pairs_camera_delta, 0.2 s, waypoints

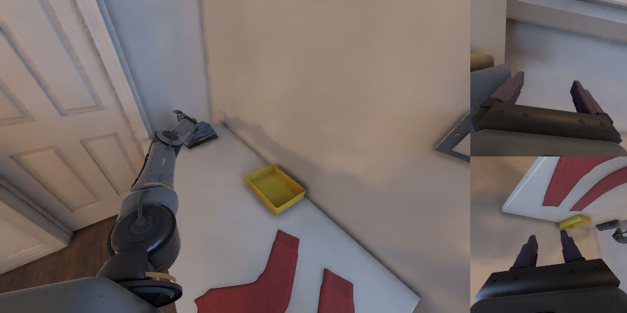R 312 358 234, 11 -5 99, -99 -8 10, 46. L -378 -247 1035, -62 -38 68, -9 -84 -54, 94. Base. Head 80 38. Camera 599, 0 -79 -62

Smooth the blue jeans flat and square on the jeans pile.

R: position x=+0 y=-1 z=+0 rotation rx=-0.9 ry=-0.1 rz=+0.0 | L: position x=-1 y=+10 z=+8 rotation rx=+0.3 ry=-1.0 rz=+0.1 | base forward=+0 left=+0 turn_left=+0.0
